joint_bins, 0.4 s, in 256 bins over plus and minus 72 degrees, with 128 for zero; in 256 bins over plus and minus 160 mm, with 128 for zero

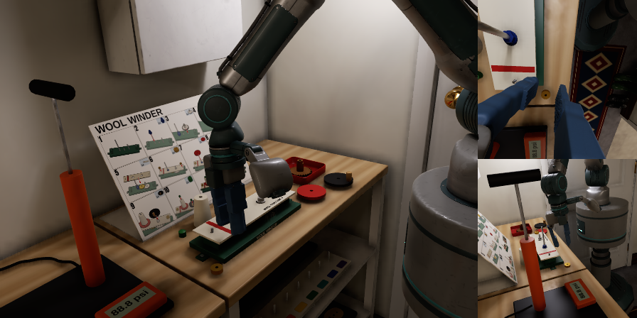R joints -46 35 105 8 44 -40, 375 393 94, -11 2 -99, -98 17 11, 34. Torso joints 150. Base. Camera -129 870 517, 66 -65 -37, -71 -70 -6

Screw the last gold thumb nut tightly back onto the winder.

123 140 117 125 128 105 96 128 128 128 128
